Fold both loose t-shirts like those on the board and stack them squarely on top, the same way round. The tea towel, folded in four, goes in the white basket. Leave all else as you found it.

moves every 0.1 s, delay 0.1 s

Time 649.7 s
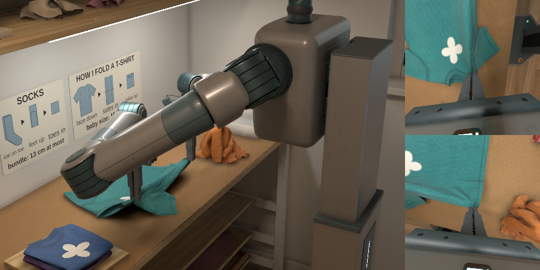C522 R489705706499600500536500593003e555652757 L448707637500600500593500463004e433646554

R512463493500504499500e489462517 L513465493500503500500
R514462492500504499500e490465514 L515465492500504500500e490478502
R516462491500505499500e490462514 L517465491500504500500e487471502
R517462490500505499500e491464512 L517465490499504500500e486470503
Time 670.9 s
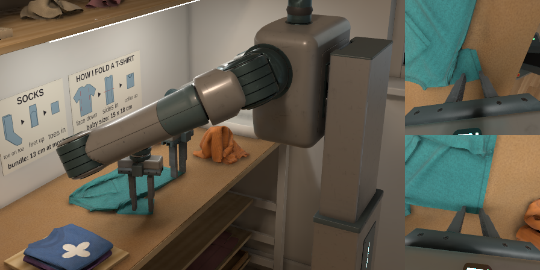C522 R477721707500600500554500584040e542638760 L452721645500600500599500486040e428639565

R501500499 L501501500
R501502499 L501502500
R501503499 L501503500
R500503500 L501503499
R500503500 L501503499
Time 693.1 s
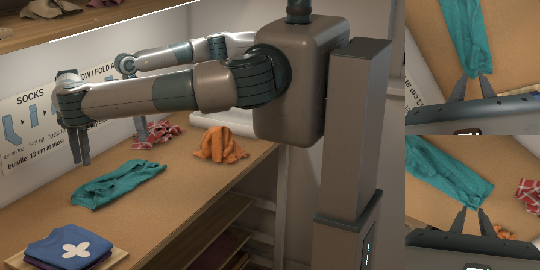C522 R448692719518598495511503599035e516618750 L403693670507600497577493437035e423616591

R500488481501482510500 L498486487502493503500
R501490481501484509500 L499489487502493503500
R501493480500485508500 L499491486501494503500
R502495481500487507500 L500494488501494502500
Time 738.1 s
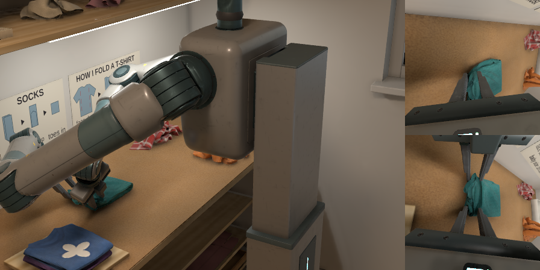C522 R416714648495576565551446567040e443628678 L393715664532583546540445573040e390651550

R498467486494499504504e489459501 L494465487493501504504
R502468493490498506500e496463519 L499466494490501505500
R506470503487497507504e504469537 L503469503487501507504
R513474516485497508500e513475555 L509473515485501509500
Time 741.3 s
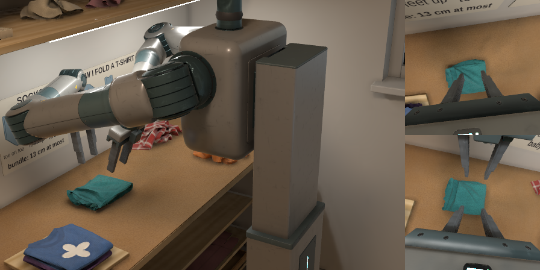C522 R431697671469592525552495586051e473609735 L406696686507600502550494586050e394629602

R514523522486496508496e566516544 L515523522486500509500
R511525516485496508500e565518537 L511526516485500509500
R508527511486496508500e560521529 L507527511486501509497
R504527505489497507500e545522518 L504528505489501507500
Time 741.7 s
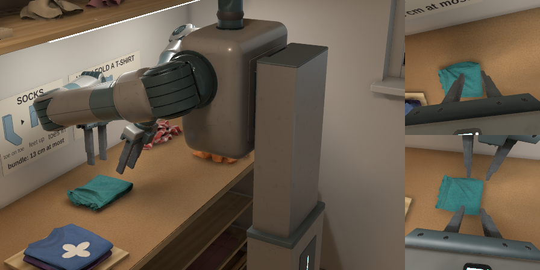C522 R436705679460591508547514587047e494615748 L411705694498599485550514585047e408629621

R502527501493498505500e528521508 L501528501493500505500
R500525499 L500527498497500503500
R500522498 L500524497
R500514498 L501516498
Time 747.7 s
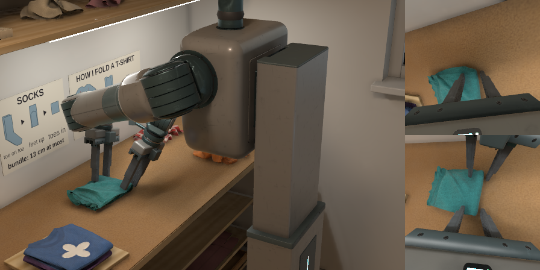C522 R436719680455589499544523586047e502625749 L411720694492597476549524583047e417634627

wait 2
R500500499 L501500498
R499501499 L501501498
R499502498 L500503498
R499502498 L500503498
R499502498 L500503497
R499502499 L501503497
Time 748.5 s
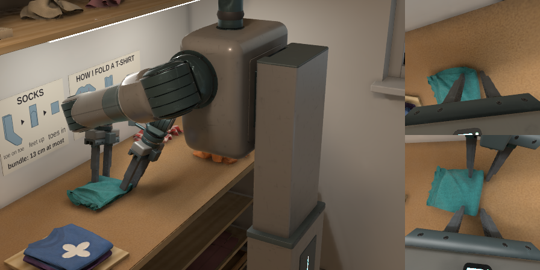C522 R436720680455589499544523586047e502626749 L411721694492597476549524584047e417635627

R499502499 L500503497
R499503499
hold
R499503499500500500496 L500503497499500500497
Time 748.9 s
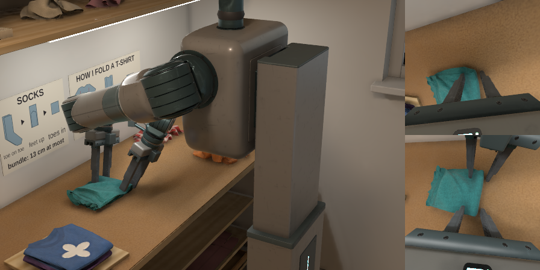C522 R436720680455589499545523587047e501626749 L411721694492597477549524584047e417635627

R499502499
R498501498499500501495 L500502497499500500495
hold
R499501498499500501496 L500502497500500500496
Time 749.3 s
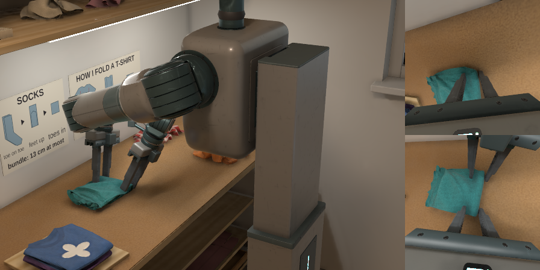C522 R436721680455589500545523586040e501626749 L411721694492597477549524584040e417635627

hold
L500502497500500500497
hold
R499502498500500500494 L500502497499500500497
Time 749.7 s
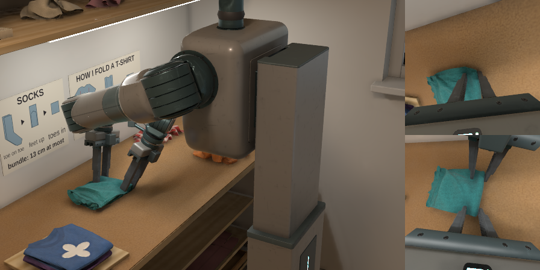C522 R436721680455589499545523586036e502627749 L411722694492597477550524584034e417635626

hold
hold
R500501499
R500501499499500500497 L500502497500500500496
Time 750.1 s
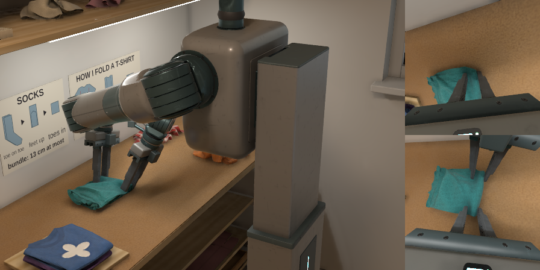C522 R435721680455589500545523586030e501627748 L411722694492597477550524583031e417635627

hold
R499501499500500500496 L500502498500500500495
hold
hold
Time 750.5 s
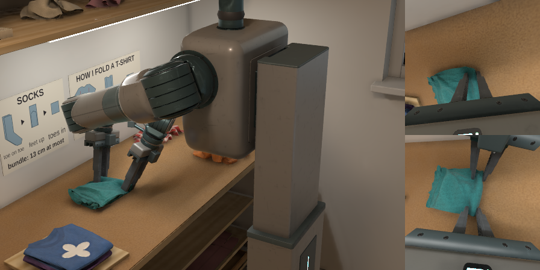C522 R435721680455589499545523586024e501627748 L411722694492597477549524583024e417635627

hold
R499501499500500501495 L500502498500500500495
hold
R500501498 L501503498
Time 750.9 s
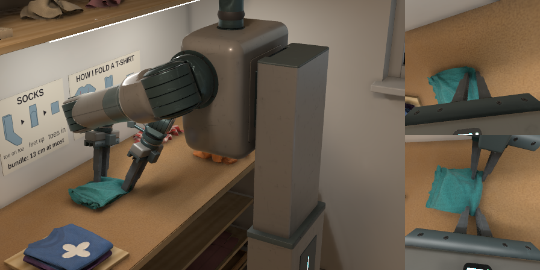C522 R435721680455589500545523586020e502627748 L411722694492597476549525583021e417635627

hold
R500502498499500500496 L501502499501500499494
hold
hold
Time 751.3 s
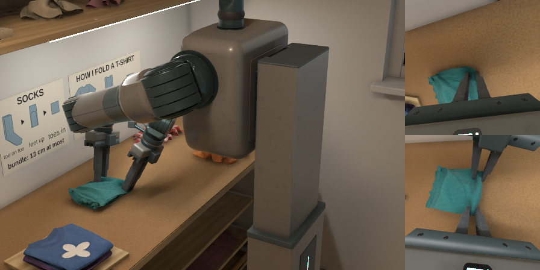C522 R435721679454589499545524586017e502627748 L411722694492597476549525583019e417635627

L501503499
R499502499500500499495 L501503499500500500492
hold
L501502499
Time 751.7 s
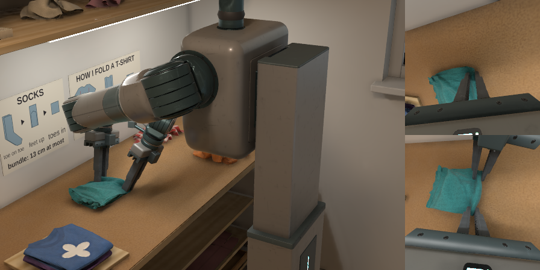C522 R435721679455589499545524586013e501627748 L411722694492597476549525583016e418635627

hold
R500501499500500500494 L501502499501500499492
R500501499500500500494
R500501500 L501503499501500499494
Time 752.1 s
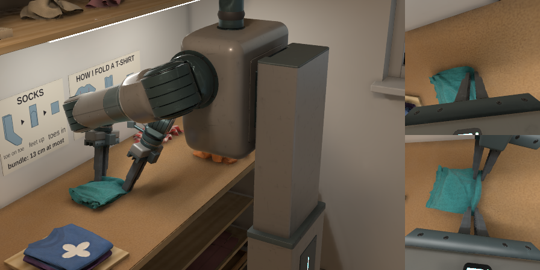C522 R435721679455589499545524586009e502627748 L411722694492597476549525583013e417635627

R500502500 L501503499501500500494
L501503499501500500494
L501503499501500500494
L502503499501500499495
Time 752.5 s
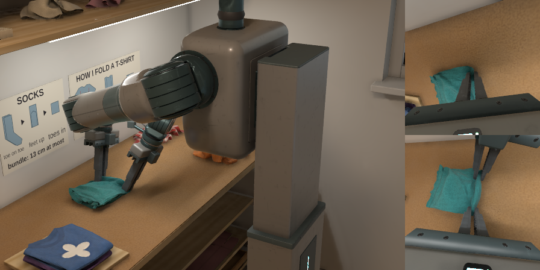C522 R435721679454589499545524586009e502627748 L411721693492597476549525584010e417635627

hold
hold
L502502500
hold
hold
L501503499
hold
hold
L502502500
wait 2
L501503499
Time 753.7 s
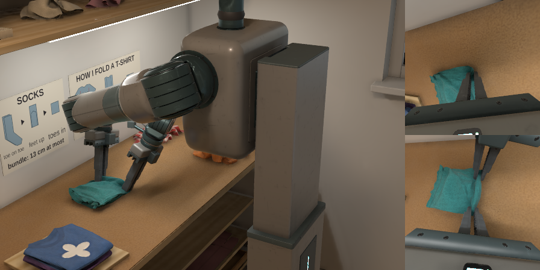C522 R435721679454589499545524586009e502627748 L411721694492597476549525584010e417635627

hold
L501502499
hold
hold
hold
hold
L501503499
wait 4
R500503500
L502502500
R500502500
L501503499
L501503499
hold
hold
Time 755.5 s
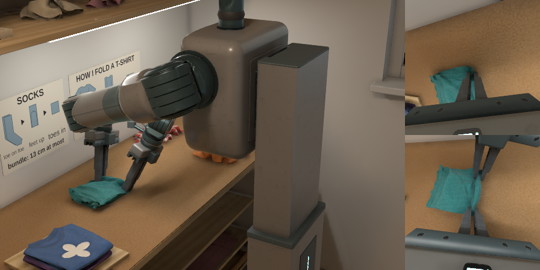C522 R435721679454589499545524586009e502627748 L411721694492597476549524584010e417635627

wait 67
R499496499 L501496498
R498489497 L500489497
R497480495501500500500 L498481495
R496474493e490484501 L497474493
R496470491 L496470491
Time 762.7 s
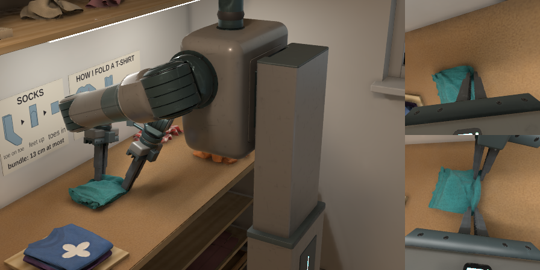C522 R434719679455589499545524586008e501626749 L411719693492597477549524584009e415634625

R495468489 L495468489
R495467488501500499500 L494467488
R494468487e480479494 L494468486501500499500
R493469486502500499500 L493469485
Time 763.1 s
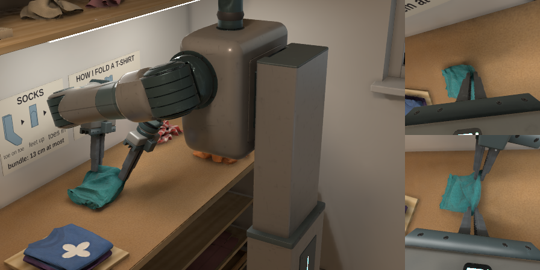C522 R433707676455589500545523586008e495619748 L409707690493597477549523584009e406628620

R492470484502500499500 L492470483502500499500
R492472483503500498500 L492473483502500499500
R492475483 L492474484502500499500
R492478484502501499500 L493479484501500498500
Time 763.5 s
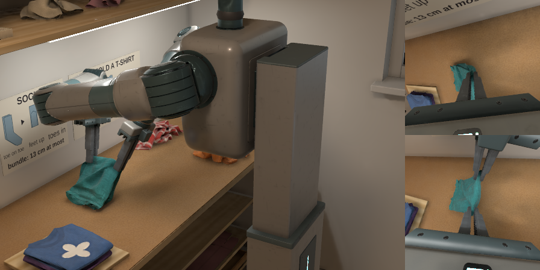C522 R430697671456590502545520587008e487612745 L406697685493598480550521584009e399623613

R494483486502501499500e480488490 L494482486501500499500
R496489491e486490493 L497488491501500499500
R499494495
L500498497
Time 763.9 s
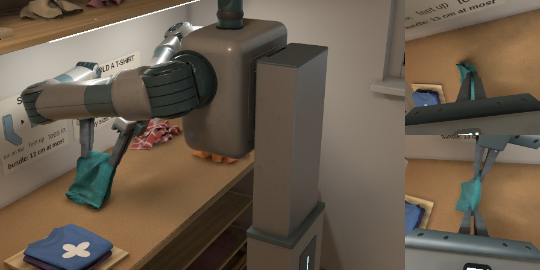C522 R428692667457590504546518587008e481609741 L404692681495598481550519585009e395621609

hold
hold
hold
hold
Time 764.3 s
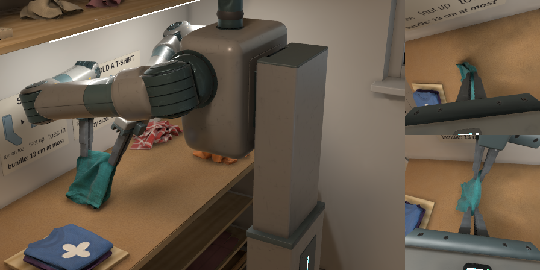C522 R428692667457590504546518587008e481609741 L404692681495598481550519585009e395621609

hold
Re504507502
Re509520503
Re515533504
Re517540502
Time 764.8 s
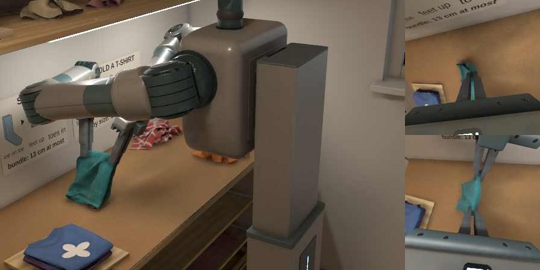C522 R428692666458590504546518587008e483614742 L404692681495598481550519585009e395622609

R500499499e518543500
Re517542498
Re517542496
Re517541494
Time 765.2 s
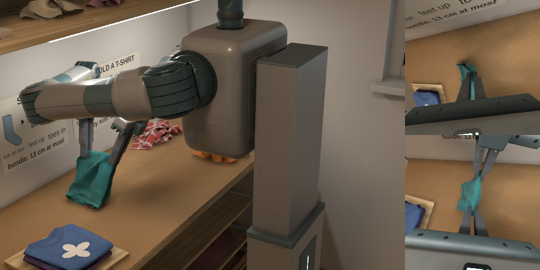C522 R428692667458591504546518587008e489628741 L404692681495598481550519585009e395622609

Re517541492
Re517541490
Re516541488
R501500499e514534489
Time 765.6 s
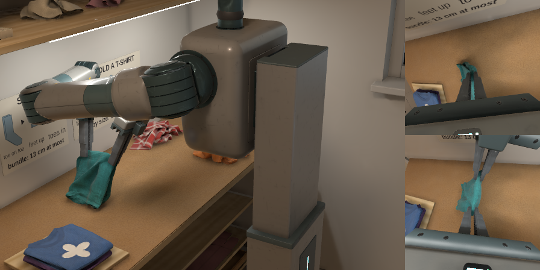C522 R428692667458591504546518587008e494642738 L404692681495598481550519585009e395621609

Re509521493
hold
hold
hold
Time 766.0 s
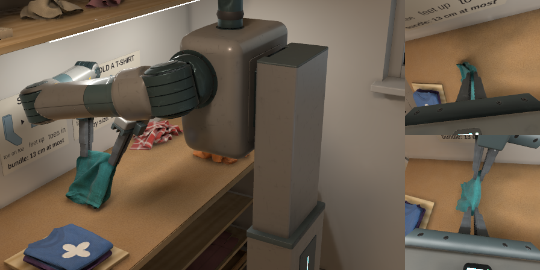C522 R428692667457590504546518587008e497648736 L404692681495598481550519585009e395621609

R498494495501499500500 L498494495500499500500
R497489491501498500500 L496489491501497500500
R495484487501497499500 L493484486502496499500
R494482485502496499500 L492483483502496499500e486489482
R493481485502496499500 L492482482502495498500e485483483
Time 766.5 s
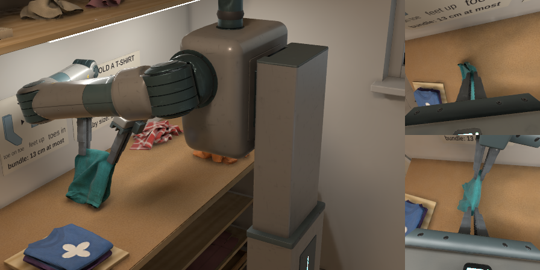C522 R427689665458590504544517588008e493647735 L403689679495598482548518586009e393620606

R493481484502495499500 L492481482502495499500e485481482
R494480486502495499500 L492480482502494499500e486487479
R494481487503495499500 L492481481502494499500e488492480
R496482489503494499500 L491482481502493498500
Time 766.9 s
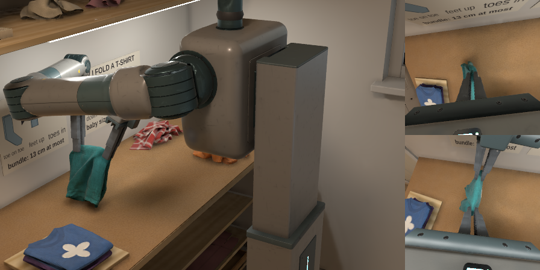C522 R424682659459591503539514591008e484642731 L399682672498599485542514589009e387614597

R497484491503492499500 L491484481502491498500
R498486493503490499500 L492486481503489499500
R498487494503487499500 L493487480503486500500
R498488495503486499500 L494488480503484500500
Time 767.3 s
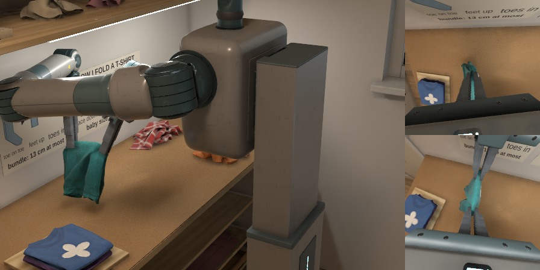C522 R423677657459591503530511595008e479638730 L396677666501599488533511594009e383613589

R498488496503485500500 L495488479503484499500
R499489497503484500500 L496489479504483499500
R499489497504484500500 L497490479504483499500
R499490497504484500500 L498490480504483500500
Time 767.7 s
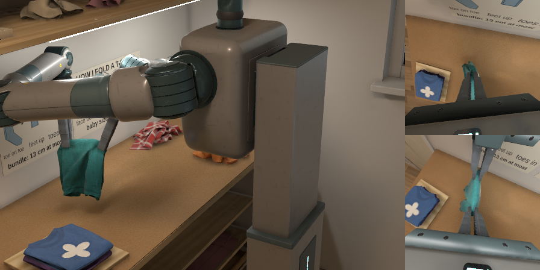C522 R422674656460591499515507599008e479634732 L394674660503600492517507598009e380613581

R499491497504484500500 L499491480503483500500
R499492498503483500500 L499492482503483500500
R499493499503483499500 L500493483503483499500
R499493499503483499500 L500493485503483499500
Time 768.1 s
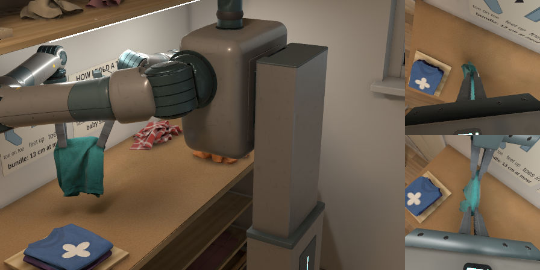C522 R421671655460592495493502600008e479629734 L393671653504600498494502600009e378613570

R499493500502484500500 L501493487502483500500
R499494500501484500500 L501494488501483500500
R499495501500483500500 L502495488500483500500
R497495502500483500500 L503495489500483500500
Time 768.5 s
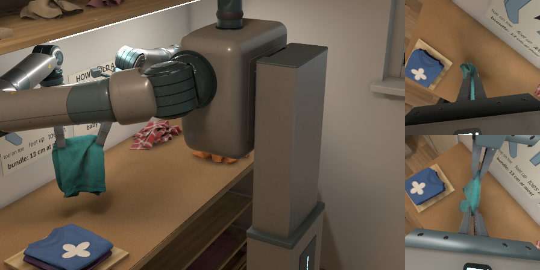C522 R420669655463592490474500597008e481625737 L393669648505600501474500597009e377614564

R497495503500484501500e509491509 L503495489500483500500
R496495503500484501500e508489509 L503495490500484500500
R497496504500485501500e509491509 L502496490500485500500
R496496504500485500500e508493508 L503496491500486500500
